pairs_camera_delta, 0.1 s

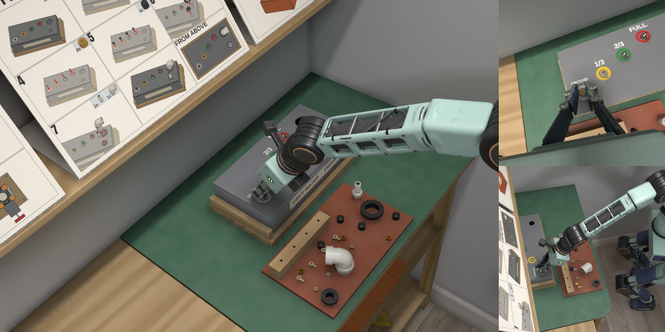R 30 51 1279, -29 35 89, 70 -57 44, 17. Base. Camera 1871, -10 -69 -71

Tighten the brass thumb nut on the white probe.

position x=-1 y=+0 z=-1 rotation rx=-2.5 ry=-14.1 rz=-14.3 | base forward=+0 left=+0 turn_left=+0.0
